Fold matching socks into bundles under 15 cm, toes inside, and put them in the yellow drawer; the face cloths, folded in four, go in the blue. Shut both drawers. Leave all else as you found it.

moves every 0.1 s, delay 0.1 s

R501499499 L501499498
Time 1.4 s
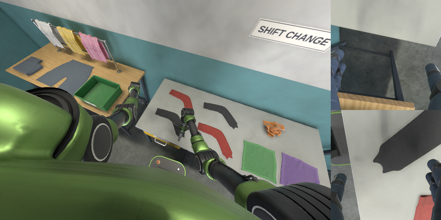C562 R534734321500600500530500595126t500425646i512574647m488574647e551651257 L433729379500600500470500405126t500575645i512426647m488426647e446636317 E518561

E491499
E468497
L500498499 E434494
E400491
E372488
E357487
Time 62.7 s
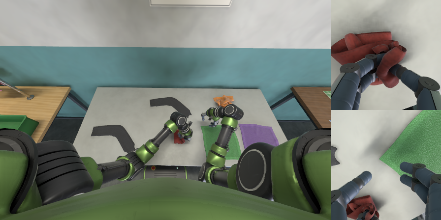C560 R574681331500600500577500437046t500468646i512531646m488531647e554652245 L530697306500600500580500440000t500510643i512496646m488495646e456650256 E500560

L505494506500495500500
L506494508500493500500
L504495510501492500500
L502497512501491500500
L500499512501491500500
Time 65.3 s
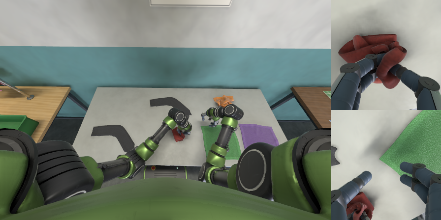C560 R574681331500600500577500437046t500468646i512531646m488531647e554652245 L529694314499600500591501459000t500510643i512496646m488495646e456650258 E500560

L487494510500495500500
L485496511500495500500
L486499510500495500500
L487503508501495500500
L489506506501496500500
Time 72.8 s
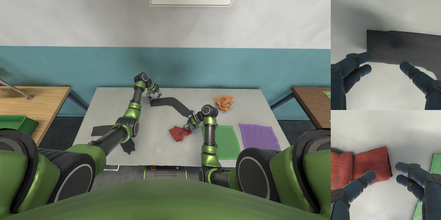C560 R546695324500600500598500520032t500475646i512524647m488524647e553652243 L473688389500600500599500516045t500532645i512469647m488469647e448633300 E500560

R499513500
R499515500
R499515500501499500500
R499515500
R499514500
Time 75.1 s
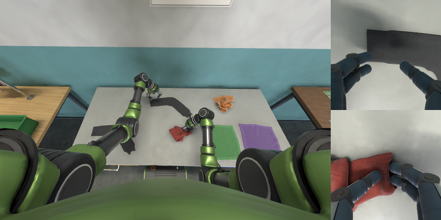C560 R543705325499600500598500521011t500485645i512512647m488513646e553652242 L474688389500600500599500516045t500532645i512469647m488469647e448633300 E500560

R496502498t500503501i500495500m500495500
R496502498t500503501i500495500m500495500
R497502498t500503501i500495500m500495500
Rt500503501i500495500m500495500
Rt500504501i500494500m500494500
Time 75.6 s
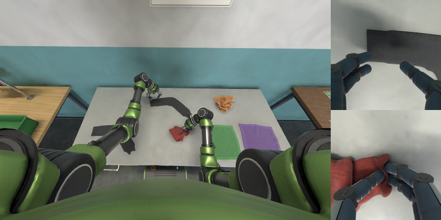C560 R542705325500600500598500521000t500490645i512507647m488507647e553652242 L474688389500600500599500516045t500532645i512469647m488469647e448633300 E500560

Rt500499500i500493499m500493499
Rt500512494i500488494m500488494
Rt500525486i500478488m500478488
Rt500534477i500472482m500472482
Rt500533478
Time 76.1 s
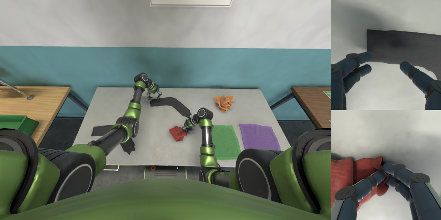C560 R542705325500600500598500521000t500491645i512504647m488504647e553652242 L473688389500600500599500516045t500532645i512469647m488469647e448633300 E500560

hold
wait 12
R500497498
R500492498
R499486498
R498480499
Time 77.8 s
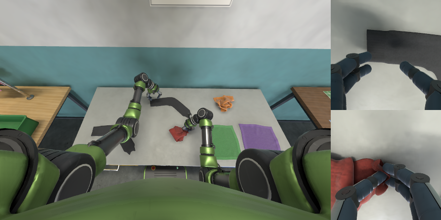C560 R542704324500600500598500521000t500493644i512504647m488504647e553652242 L474688389500600500599500516045t500532645i512469647m488469647e448633300 E500560

R497477498500501500500
R496476498
R493476497500502500500
R490477497500502500500
R486480496500502500500
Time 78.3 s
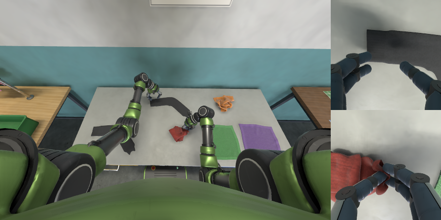C560 R541696324500600500598500520000t500493644i512504647m488504647e553652242 L473688389500600500599500516045t500532645i512469647m488469647e448633299 E500560

R484483496500502500500
R481487495
R479490495
R477493495
R476495495
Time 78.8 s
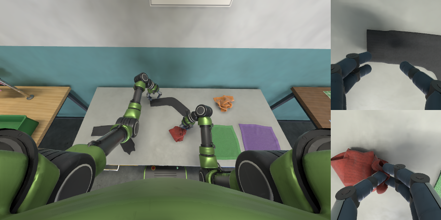C560 R534690322500600500598500518000t500493644i512504647m488504647e554652241 L473688389500600500599500516045t500532645i512469647m488469647e448633299 E500560

R477498495
R478501495
R480505495
R481508495
R484510496
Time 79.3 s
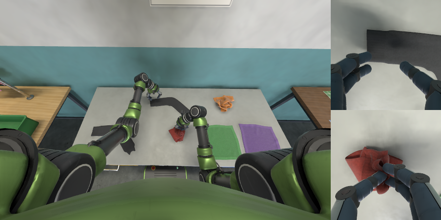C560 R526689321500600500598500518000t500493644i512504647m488504647e554652240 L474688389500600500599500516045t500532645i512469647m488469647e448633300 E500560

R487510496
hold
hold
hold
hold
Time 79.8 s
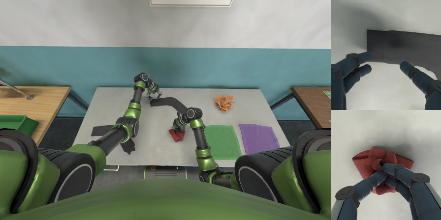C560 R521693320500600500598500518000t500493644i512504647m488504647e554652239 L474688389500600500599500516045t500532645i512469647m488469647e448633300 E500560

hold
R500500499
hold
hold
hold
hold
hold
hold
hold
hold
hold
Rt500531479
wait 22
R498501499t500531480i500474484m500473484
R496503499t500519488i500485490m500485490
R494504498t500496498i500508498m500508498
R493505498t500478501i500523500m500524500
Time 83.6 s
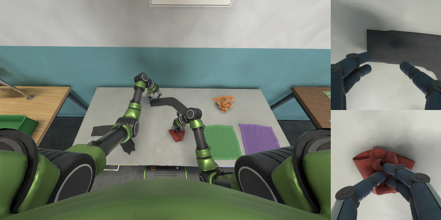C560 R521693320500600500598500518000t500493644i512504647m488505647e554652239 L473688389500600500599500516045t500532645i512469647m488469647e448633300 E500560

R493504498t500473502i500528500m500527500
R493502498i500524501m500523501
R494500498t500490501i500511500m500511500
R494500498t500498500m500503500
R494499498
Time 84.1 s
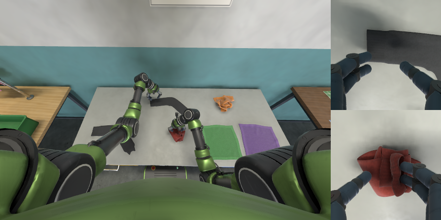C560 R518695319500600500598500518047t500467645i512531646m488531646e555652239 L474688389500600500599500516045t500532645i512469647m488469647e448633300 E500560

R493500498i500499500
R493499498
R493499498
R494499498
R494499498
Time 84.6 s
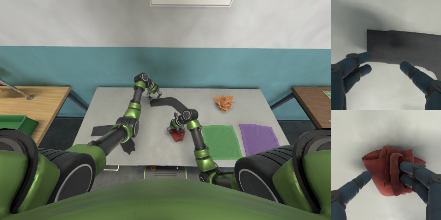C560 R516695319500600500598500518046t500468645i512531647m488531646e555652239 L474688389500600500599500516045t500532645i512469647m488469647e448633300 E500560

R496496499
R497492499
R499487501
R501482503
R502478506
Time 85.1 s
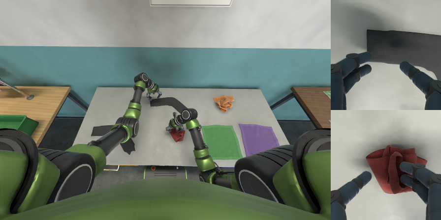C560 R514692319500600500598500518046t500468645i512531647m488531646e554652240 L474688389500600500599500516045t500532645i512469647m488469647e448633300 E500560

R503475509
R503475512
R503476514
R503478515
R503482513
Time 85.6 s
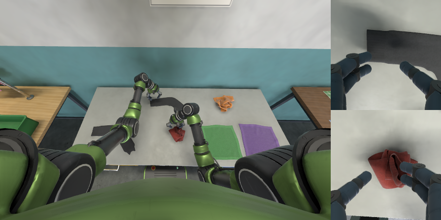C560 R515683323500600500598500518046t500468645i512531647m488531646e553652245 L474688389500600500599500516045t500532645i512469647m488469647e448633300 E500560

R503488509
R502493505
hold
hold
hold
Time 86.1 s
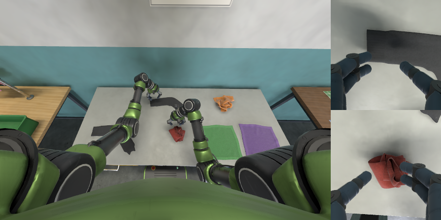C560 R516679326500600500598500518046t500468645i512531647m488531646e552652250 L474688388500600500599500516045t500532645i512469647m488469647e448633299 E500560

hold
R503500504500504500500t500505500i500495500m500496500 L499500499t500495500i500505500m500505500
R508500509500509500500 L498500499
R514500517500515500500i500495500m500496500 L497501499i500505500m500505500
R518500522500519500500t500501500i500500501m500499500 L496502499t500497499
R521501525500521500500t500506498i500495499m500495499 L496502498t500490497i500508498m500508498
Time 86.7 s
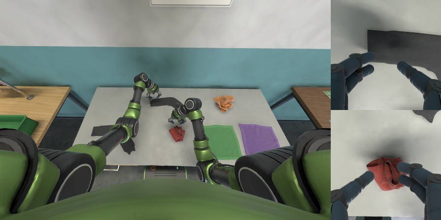C560 R519680331500600500600500506037t500472645i512526647m488527646e552652251 L473689389500600500599500516035t500527645i512474647m488474647e448633299 E500560

R522501526500522500500t500502500i500499500m500497500 L495502498t500497499i500502499m500503499
R523502526501522500500t500506499i500494499m500496500 L495502498t500492498i500507498m500507498
R523502526501523500500t500499501i500501500m500500501 L495502498t500504502i500497501m500497501
R523503525501523500500 L495502498m500497501
R523504525501523500500 L495502498
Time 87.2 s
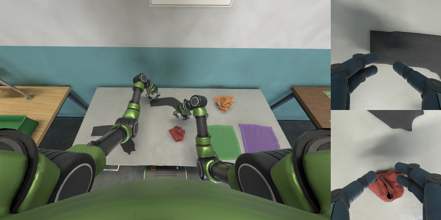C560 R528681341500600500597500476031t500476645i512524646m488525647e552651255 L471690388500600500599500516029t500523645i512477646m488477646e447633299 E500560

R523506525500523500500i500501500 L495503498t500503501
R523510525500522500500 L495503498
R524514525500522500500 L495503498
R524517524501522499500 L495502498
R523518523501522499500 L495502498
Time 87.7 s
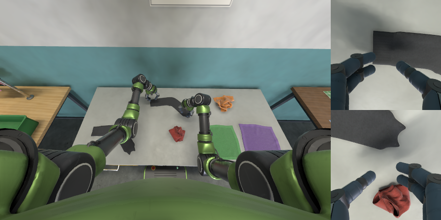C560 R536684350499600499587500451033t500475645i512525646m488525647e553651258 L469691388500600500599500516033t500526646i512475646m488476646e447633299 E500560

R522519521501521499500 L496502498
R519518518501518500500 L496501499
R516516514501514500500 L497501499
R510510509501509500500
hold
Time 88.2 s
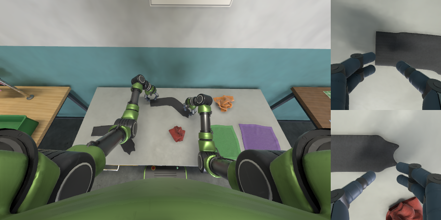C560 R543691358499600500573500432033t500475645i512525646m488525647e554650260 L468692388500600500599500516033t500526646i512475646m488476646e446634298 E500560

hold
hold
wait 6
R500503500 L500503498
R500507500 L500507498
R500513501 L499512498
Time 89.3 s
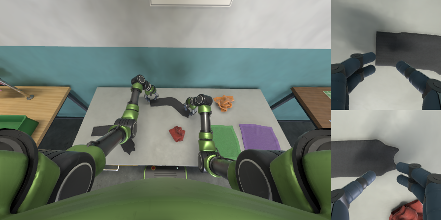C560 R544692359500600500571500430033t500475645i512525646m488525647e554650260 L468692388500600500599500516033t500526646i512475646m488476646e446634298 E500560

R501516502 L498516499
R501519502 L497518500
R501519503 L497519500
R501519502 L498519499
R501517502 L498518499
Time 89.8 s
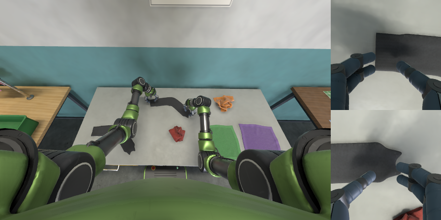C560 R544698359500600500571500430033t500475645i512525646m488525647e554650261 L467698388500600500599500516033t500526646i512475646m488476646e446633299 E500560

R501515501 L499515499
R501512501 L499512499
R500508501 L499507499
R500504500
hold
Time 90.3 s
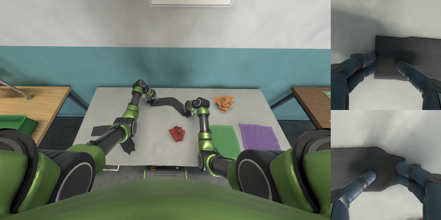C560 R545704360500600500571500430033t500475645i512525646m488525647e554650261 L467704387500600500599500516033t500526646i512475646m488476646e446633299 E500560

hold
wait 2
R499500500t500504500i500496500m500495500 L501500500t500495500i500505500m500504500
R498501501 L502500500
R497501502t500504500i500496500m500495500 L504501500t500495500m500504500
R497502502t500504500i500496500m500495500 L504501499t500495500i500505500m500504500
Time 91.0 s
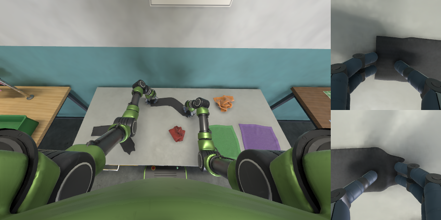C560 R544705361500600501571501430026t500478645i512521646m488521647e554650262 L467704388500600500599500516025t500522646i512479646m488479646e446632300 E500560

R497502502t500504500i500496500m500495500 L504501499t500495500i500505500m500504500
R497502502t500504500i500496500m500495500 L504501499t500495500m500504500
R497501502t500504500i500496500m500495500 L504501500t500495500i500505500m500504500
R497501502t500504500i500496500m500495500 L504501500t500495500i500505500m500504500
R497501502i500496500m500495500 L503501499t500495500i500505500m500504500
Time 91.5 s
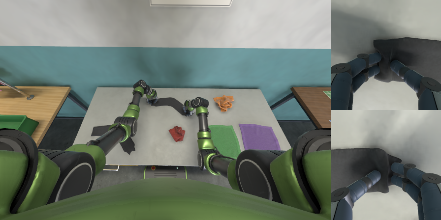C560 R543705362500600501571501430015t500483645i512517646m488514646e554650263 L469704388500600500599500516014t500515645i512485647m488484646e446632300 E500560

R497501502t500504500i500496500m500495500 L503501499t500495500i500505500m500505500
R497501502i500496500m500496500 L503501499t500496500i500505500
R497501502t500503501i500496500m500496500 L503501499t500496500i500505500m500505500
Rt500503501i500496500m500496500 Lt500496500i500505500m500505500
Rt500503501i500496501m500496501 Lt500496500i500505500m500505500
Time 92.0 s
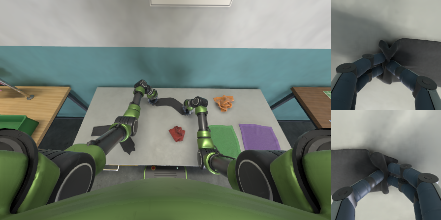C560 R542705363500600501571501430004t500489645i512511646m488508646e554650264 L470705389500600500599500516001t500509645i512491647m488490647e447632301 E500560

Rt500504500i500496500m500495500 Lt500496500i500506500m500505500
Rt500504500i500495500m500495500 L500501498t500495500i500507499m500506500
Rt500505500i500494500m500494500 Lt500500499i500507499
Rt500501500m500494499 Lt500500499m500507499
Ri500494500m500498499 Lt500491496i500509496m500508496
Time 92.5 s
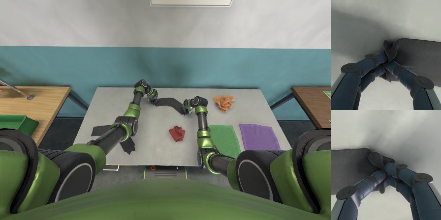C560 R542704364500600501571501430000t500491646i512506647m488505648e554650264 L470704389500600500599500516000t500508646i512494648m488493648e447632301 E500560

Rt500509496i500494497m500492496 Lt500478489i500517491m500516491
Rt500521489i500485492m500482491 Lt500467480i500525484m500524485
Rt500532480i500476485m500474485 Lt500466476i500528482m500527483
Rt500534477i500474484m500471483 Lt500467477
Li500527483m500527484
hold
Rm500472483
R500500499 L500499499
R500495499e500493502 L500494499e500492502
R500487499e500485502 L500486499e500484502
R500478499e500477502 L500477499e500476502
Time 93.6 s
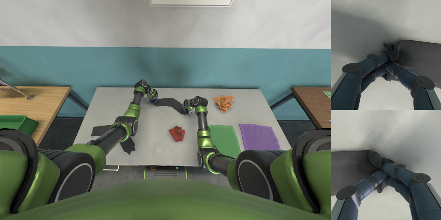C560 R542704363500600500571501430000t500493645i512504647m488504647e554650264 L470704389500600500599500516000t500506645i512497647m488494647e447632301 E500560

R500469498e500472502 L499468498e500472501
R500465498e500470502 L499465498e500470501
R500465498e500470502 L499466498e500469501
R500468499e500470503 L500468499e500469502
R500470500e500470503 L500470499e500469502
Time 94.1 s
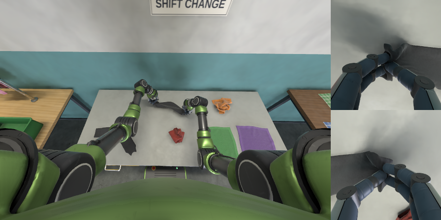C560 R543704363500600500570501429000t500493645i512504647m488504647e554650264 L472704389500600500599500514000t500506645i512497647m488494647e447633302 E500560

R500470500e500470503 L500470499e500469502
R500470499e500470503 L500470499e500468502
R500469499e500470502 L500469499e500468502
R500469498e500470502 L500469499e500468503
R500470499e500470502 L500469499e500468503
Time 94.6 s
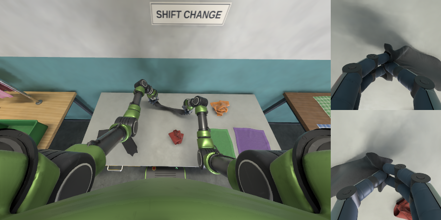C560 R541703364500600500570500428000t500493645i512504647m488504647e551650265 L470703390500600500599500514000t500506645i512497647m488494647e445632303 E500560

R500470499e500470503 L500470499e500468503
R500471499e500470503 L500471499e500468503
R500475499e500470503 L500475499e500468503
R500482499e500475502 L500481499e500472504
hold
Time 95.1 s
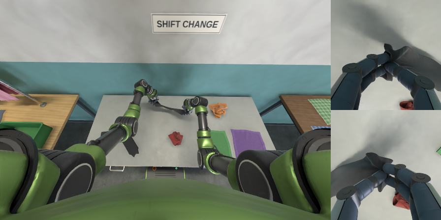C560 R545706366500600500570500428000t500493645i512504647m488504647e555651266 L474706392500600500599500514000t500506645i512497647m488494647e449634305 E500560

hold
hold
hold
B500501500
B499504500
B497512500
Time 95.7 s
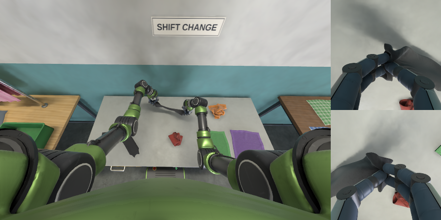C561 R547709362500600500570501429000t500493645i512504647m488504647e558654262 L476709387500600500599500515000t500506645i512497647m488494647e451636300 E500560

B495522500
B492533500
B490542500
B487550501
B486557501
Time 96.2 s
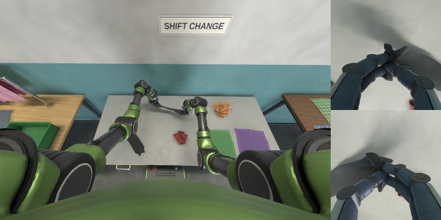C560 R544708365499600500570501428000t500493645i512504647m488504647e556653266 L472708392499600500599501514000t500506645i512497647m488494647e450635305 E500560

L499499498 B485562500
B484566500
B483569500
B483570500
B483569500
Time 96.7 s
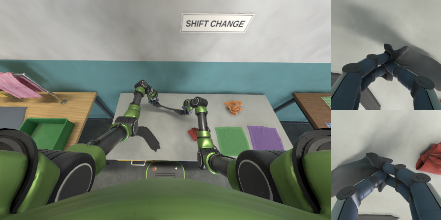C560 R545707364500600500571501429000t500493645i512504647m488504647e559652266 L473707390499600500599501515000t500506645i512497647m488494647e453634303 E500560

B484567501
R500499499 B484563501
B486558500
B487551500
B490543500
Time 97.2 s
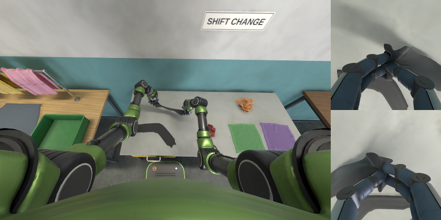C560 R542707366500600500571500429000t500493645i512504647m488504647e557652267 L470707391500600500599500515000t500506645i512497647m488494647e450634304 E500560

B492534500
B494525500
B496515500
hold
hold
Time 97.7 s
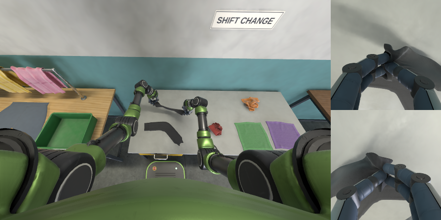C561 R545710362500600500570500429000t500493645i512504647m488504647e556655262 L474710388500600500599500514000t500506645i512497647m488494647e450637301 E500560

hold
hold
hold
hold
hold
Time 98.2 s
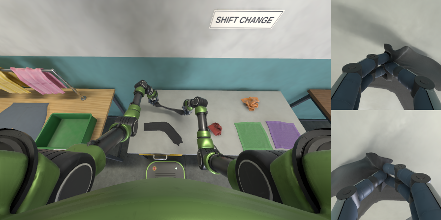C560 R540709362500600500569501428000t500493645i512504647m488504647e549654262 L469709389500600500599500513000t500506645i512497647m488494647e444636301 E500560

hold
hold
hold
hold
hold
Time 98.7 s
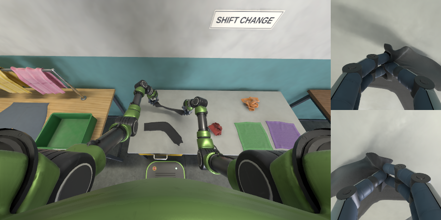C560 R541709362500600500569501428000t500493645i512504647m488504647e550654262 L470709389500600500599500513000t500506645i512497647m488494647e445636302 E500560

R498499492 L498499493
R496499484500501500500 L496499487
R494500475 L494500480500501500500
R493500469 L493499476
R493500467500502500500 L493500474500502500500
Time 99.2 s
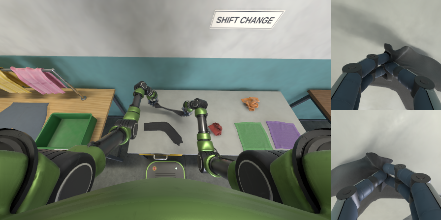C560 R540709357500600500569500427000t500493645i512504647m488504647e550654258 L469709385500600500599500513000t500506645i512497647m488494647e444638298 E500560

R492500467 L493500474500502500500
R492501468500502500500 L493501475500502500500
R492502470 L494502476500502500500
R492502471500502500500 L494502477
R492503473 L495503477500502500500
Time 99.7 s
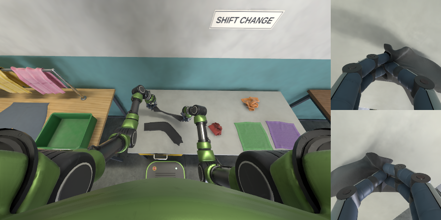C560 R540711346500600501568501427000t500493645i512504647m488504647e554657248 L469711376500600500599500511000t500506645i512497647m488494647e446646289 E500560

R492503474499502500500 L495503478
R492503476 L496503479500502500500
R492503478499502500500 L496504480
R492504480500502500500 L497504482499502500500
R492505483500502500500 L497505482
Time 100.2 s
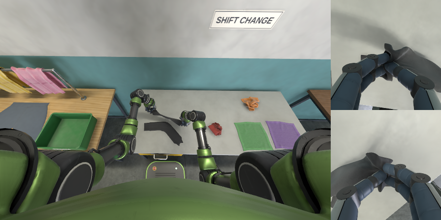C560 R537712337500600500566500425000t500493645i512504647m488504647e554657239 L468712368500600500600500509000t500506645i512497647m488494647e445650281 E500560

R492506484 L497505484500502500500
R492508487500501500500 L498509484
R492513488 L498512486
R493519490 L499518487
R493523490 L499523488
